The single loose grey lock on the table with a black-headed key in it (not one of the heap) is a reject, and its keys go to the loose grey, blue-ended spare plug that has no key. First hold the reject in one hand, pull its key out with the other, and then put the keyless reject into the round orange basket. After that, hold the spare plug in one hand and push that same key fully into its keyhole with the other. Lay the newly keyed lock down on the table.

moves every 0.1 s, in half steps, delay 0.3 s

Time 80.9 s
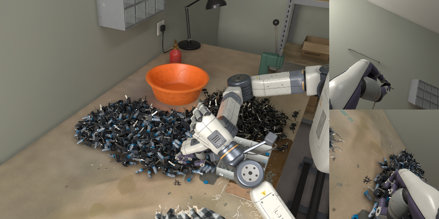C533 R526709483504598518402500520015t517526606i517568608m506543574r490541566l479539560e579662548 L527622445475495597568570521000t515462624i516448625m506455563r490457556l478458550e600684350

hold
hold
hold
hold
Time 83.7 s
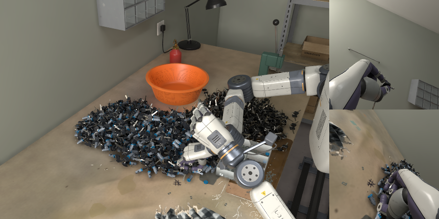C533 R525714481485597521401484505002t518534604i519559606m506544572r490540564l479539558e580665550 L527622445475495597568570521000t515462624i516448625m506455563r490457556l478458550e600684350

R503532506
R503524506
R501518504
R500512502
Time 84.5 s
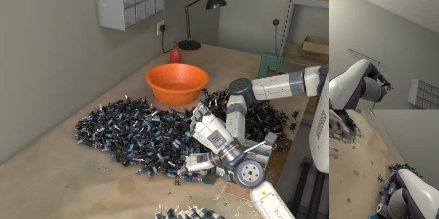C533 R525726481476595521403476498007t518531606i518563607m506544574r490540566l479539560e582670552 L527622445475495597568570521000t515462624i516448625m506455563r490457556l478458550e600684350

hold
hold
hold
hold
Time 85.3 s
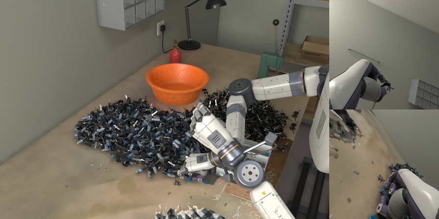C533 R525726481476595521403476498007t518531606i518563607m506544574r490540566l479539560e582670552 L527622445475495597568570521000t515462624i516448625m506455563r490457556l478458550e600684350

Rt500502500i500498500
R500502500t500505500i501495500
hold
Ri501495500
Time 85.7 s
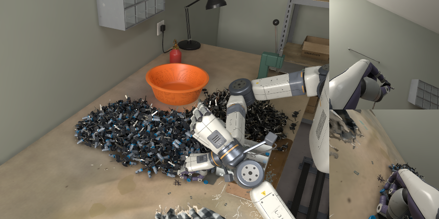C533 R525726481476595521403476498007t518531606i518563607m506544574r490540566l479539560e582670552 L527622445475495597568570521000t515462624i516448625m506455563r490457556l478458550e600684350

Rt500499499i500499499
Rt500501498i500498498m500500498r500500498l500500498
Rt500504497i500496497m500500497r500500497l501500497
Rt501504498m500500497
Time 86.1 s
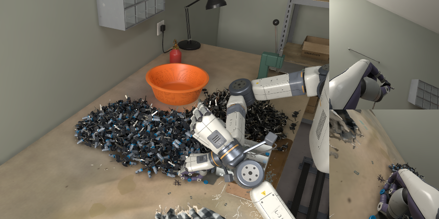C533 R525726481476595521403476498002t518535606i519559608m506544574r490540566l479539560e582670551 L527622445475495597568570521000t515462624i516448625m506455563r490457556l478458550e600684350

Rt501505498i501495498m500500497r500500497l501501497
Rt501504499i501496499m500500497r500500497
Rt500502499i500498500m500500497l500500498
Rm500500497r500500497l500500498
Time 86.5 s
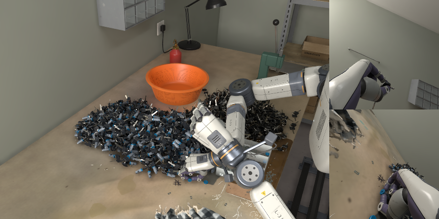C533 R525726481476595521403476498001t517535605i518559607m507544572r490540564l479539557e582670551 L527622445475495597568570521000t515462624i516448625m506455563r490457556l478458550e600684350

R501502496m500500497r500501498l500501498
R502502489l500501499
R501500484
R500500480
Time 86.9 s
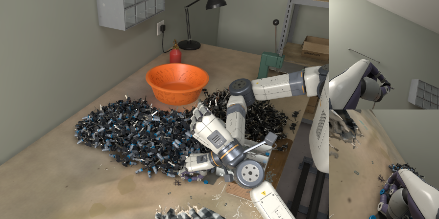C533 R525726481476595521403476498001t518535606i518558607m507544568r490540560l479540554e582670551 L527622445475495597568570521000t515462624i516448625m506455563r490457556l478458550e600684350

R502500479
R503500483
R502500487
hold
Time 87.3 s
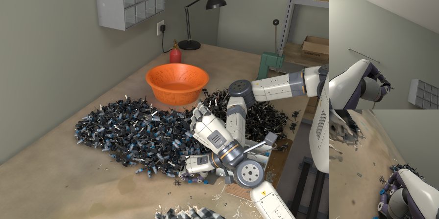C533 R525726479476595521403476498001t517535605i518558607m507544566r490541559l479541553e582671549 L527622445475495597568570521000t515462624i516448625m506455563r490457556l478458550e600684350

hold
hold
Rt500502500m500500501
Rt500501500i500499500m500500501
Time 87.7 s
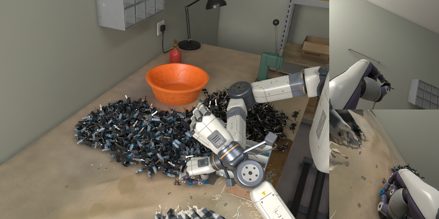C533 R526726476476595521403476498001t517535605i518558607m507544566r490541559l479541553e581671547 L527622445475495597568570521000t515462624i516448625m506455563r490457556l478458550e600684350

Rt500499500i500501500m500500499
Rt500496500i500504500m500500499
Rt500495501
Rt500497500i499504500m500500501r500500501l500500501
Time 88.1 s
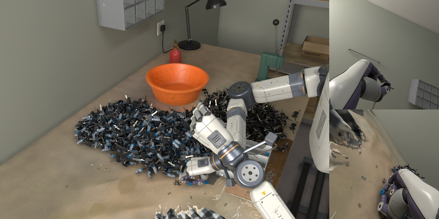C533 R526726476476595521403476498001t517535606i518558607m507544567r490541559l479541553e581671547 L527622445475495597568570521000t515462624i516448625m506455563r490457556l478458550e600684350

Rm500500504r500500502
Rl500500502
R500500500500500498500t500499500r500500502
R500502500498502490500l500499501
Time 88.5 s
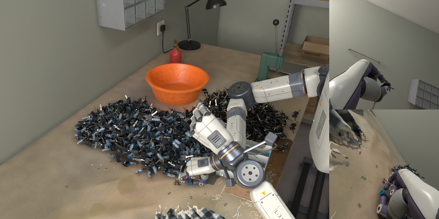C533 R526726476476595521403476498008t517531606i518562607m507544566r490541559l479541554e581671547 L527622445475495597568570521000t515462624i516448625m506455563r490457556l478458550e600684350

R498502502497504484500
R498502502495506476500e495490497
R499502504495506474500m500500501r500499501l501500501
R499502504495506474500m500500503r500500502l500500502
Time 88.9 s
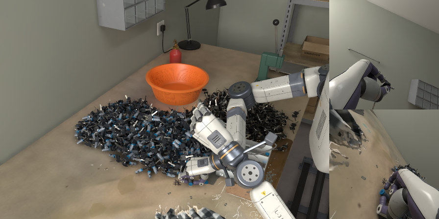C533 R526726476478595521402478498009t517530606i518564608m507544570r490541562l478541555e581671547 L527622445475495597568570521000t515462624i516448625m506455563r490457556l478458550e600684350

R499502504496506478500m500500503
R498504502497504486500t500500501m500500503r500500502l500500502
R500506502
Rr500500502
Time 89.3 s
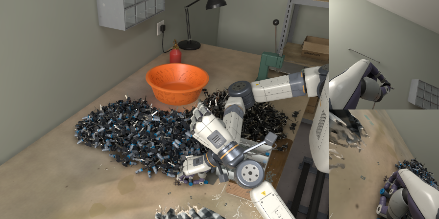C533 R526727477494598518400494503009t517530606i518564608m507544571r490540563l479540557e581670546 L527622445475495597568570521000t515462624i516448625m506455563r490457556l478458550e600684350

Rr500500501l500499501
Ri500500501
hold
Rt500501500
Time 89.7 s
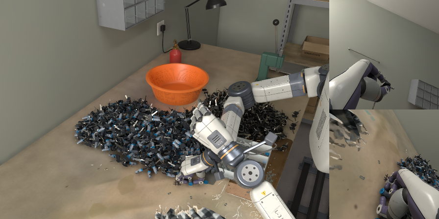C533 R526728477501599517400500504009t517530607i518564607m507544574r490541565l478540558e581670546 L527621445475495597568570521000t515462624i516448625m506455563r490457556l478458550e600684350

Rt500505500i500496501
R500502500
Ri500495501l501500500
Ri500495500
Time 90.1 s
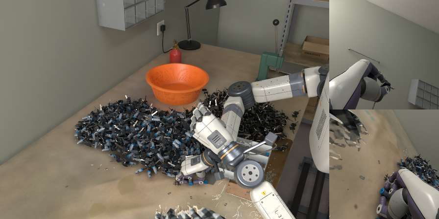C533 R526728477500599517400500504009t517530607i518564607m507544574r490541566l478539559e581670546 L527622445475495597568570521000t515462624i516448625m506455563r490457556l478458550e600684350

Rt500498500i500499500
Rt501503497i501495497m500500499r500500499l500500499
Rt502510493i502491494m500500497r500500497l500500497
Rt502514492i503488493
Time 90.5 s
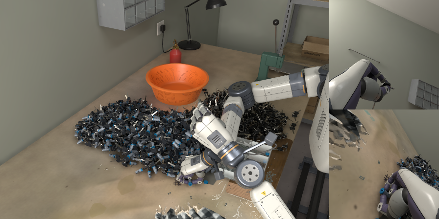C533 R526727477500599517400500505002t517534607i518560608m507544574r490541566l479539559e581670546 L527622445475495597568570521000t515462624i516448625m506455563r490457556l478458550e600684350

Ri502489494m500500497r500500497l501501497
Rt501511496i501490496m500500497r499500497l501501498
Rt501509497i499491497m500500497l501501498
Rt501504499i500495499m500500497r500500497l500500498
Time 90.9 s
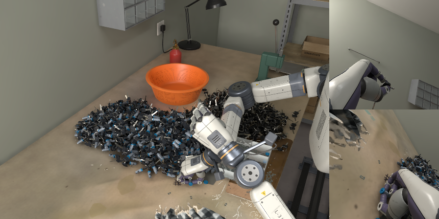C533 R526728477501599517400500504000t518536604i520557606m507544571r491541563l479539557e581670546 L527622445475495597568570521000t515462624i516448625m506455563r490457556l478458550e600684350

Rt501506497i499494497m500500497l500500498
Rt501508495i500492496m500500497r500501497l500500498
Rt501507496i501494497m500500497l500501498
Rt501506497i501496498r500501498
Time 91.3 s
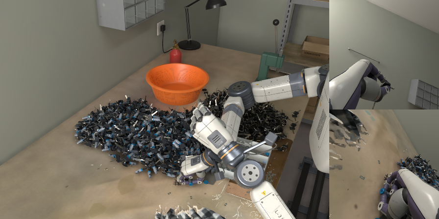C533 R526728477500599517400500504000t517535606i520557607m507544568r490540560l479540554e581670546 L527621445475495597568570521000t515462624i516448625m506455563r490457556l478458550e600684350

Rm500501498r500501498l500501499
Ri501495498l500501499
R500500500r499501499
R500496500r499501499
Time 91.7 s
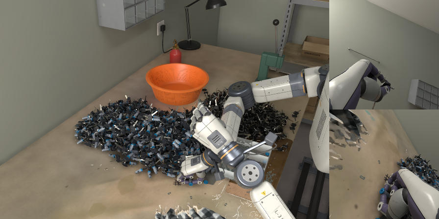C533 R526728477500599517400500504001t518535606i519557607m507544564r490541557l478541552e581670546 L527622445475495597568570521000t515462624i516448625m506455563r490457556l478458550e600684350

R500492500t501507497i501494498
R500488500t500505497i500495498
R500482500
R500478500
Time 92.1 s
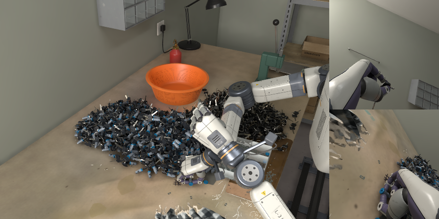C533 R526728477501599517400500504001t518535606i519558607m507545563r490542556l478542551e581670546 L527622445475495597568570521000t515462624i516448625m506455563r490457556l478458550e600684350

R498482500
hold
R500498500
hold
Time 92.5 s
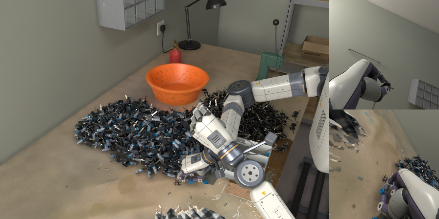C533 R526724477500599517400500504001t518535605i518557607m507545563r490543556l478542551e580669546 L527622445475495597568570521000t515462624i516448625m506455563r490457556l478458550e600684350

hold
hold
hold
hold
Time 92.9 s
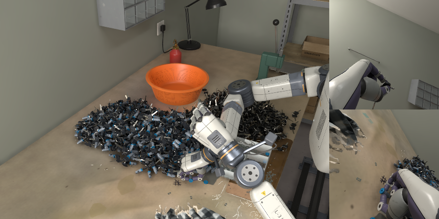C533 R526723477501599517400500504001t518535605i518557607m507545563r490543556l478542551e580668546 L527622445475495597568570521000t515462624i516448625m506455563r490457556l478458550e600684350

hold
hold
hold
hold
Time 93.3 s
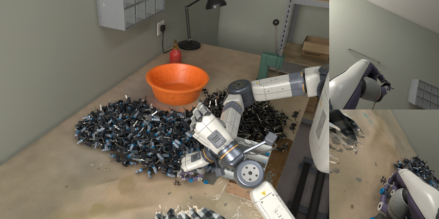C533 R526723477501599517400500504001t518535605i518557607m507545563r490543556l478542551e580668546 L527622445475495597568570521000t515462624i516448625m506455563r490457556l478458550e600684350

hold
hold
hold
hold
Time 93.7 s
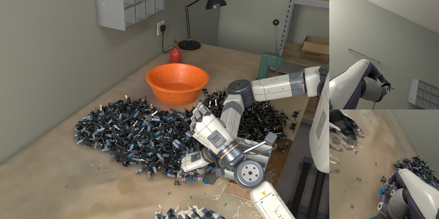C533 R526723477501599517400500504001t518535605i518557607m507545563r490543556l478542551e580668546 L527622445475495597568570521000t515462624i516448625m506455563r490457556l478458550e600684350

hold
hold
hold
hold
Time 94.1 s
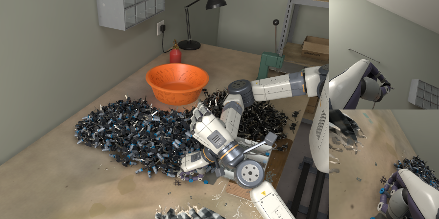C533 R526723477501599517400500504001t518535605i518557607m507545563r490543556l478542551e580668546 L527622445475495597568570521000t515462624i516448625m506455563r490457556l478458550e600684350

hold
hold
hold
hold
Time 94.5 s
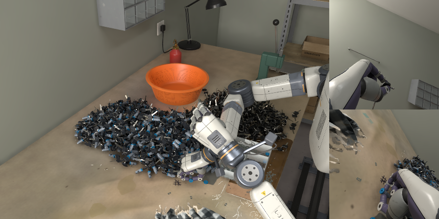C533 R526723477501599517400500504001t518535605i518557607m507545563r490543556l478542551e580668546 L527622445475495597568570521000t515462624i516448625m506455563r490457556l478458550e600684350

hold
hold
hold
hold
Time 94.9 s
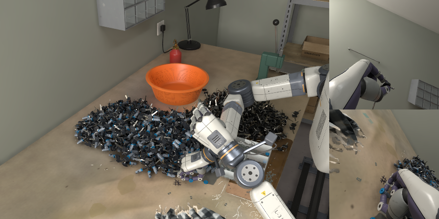C533 R526723477501599517400500504001t518535605i518557607m507545563r490543556l478542551e580668546 L527622445475495597568570521000t515462624i516448625m506455563r490457556l478458550e600684350

hold
hold
hold
hold
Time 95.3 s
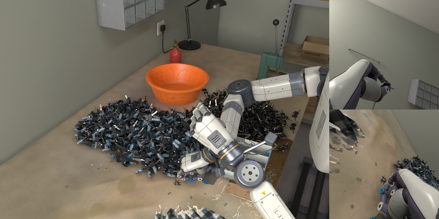C533 R526723477501599517400500504001t518535605i518557607m507545563r490543556l478542551e580668546 L527622445475495597568570521000t515462624i516448625m506455563r490457556l478458550e600684350

hold
hold
hold
hold
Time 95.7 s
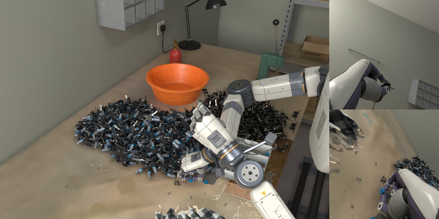C533 R526723477501599517400500504001t518535605i518557607m507545563r490543556l478542551e580668546 L527622445475495597568570521000t515462624i516448625m506455563r490457556l478458550e600684350

hold
hold
hold
R500488500
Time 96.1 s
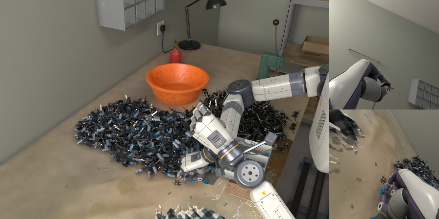C533 R526723477501599517400500504001t518535605i518557607m507545563r490543556l478542551e580668546 L527622445475495597568570521000t515462624i516448625m506455563r490457556l478458550e600684350

R500472500
R500452500501500504500e493472505
R500436500502498508500e491466508
R500418502501496514500e490458512
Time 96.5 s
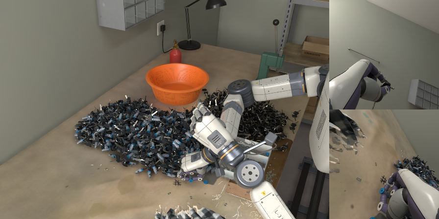C533 R526723477501599517400500504001t518535605i518557607m507545563r490543556l478542551e580668546 L527622445475495597568570521000t515462624i516448625m506455563r490457556l478458550e600684350

R500404502501496518500e491452516
R498390509503496524500t501505498i501494497 Lt506474488i505526486
R496386511501496526500
R493384518501494526500
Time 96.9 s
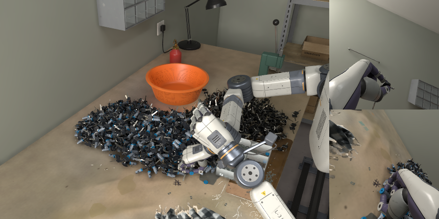C533 R526712477496598518400495503001t518535605i518557607m507545563r490543556l478542551e579663548 L527622445475495597568570521000t515462624i516448625m506455563r490457556l478458550e601684350

R494386522501494526500t500506498e501442528
R491384526501494526500t500505498i501495497
R491386526501494526500 L500500502
R489386529501494526500 L498500511
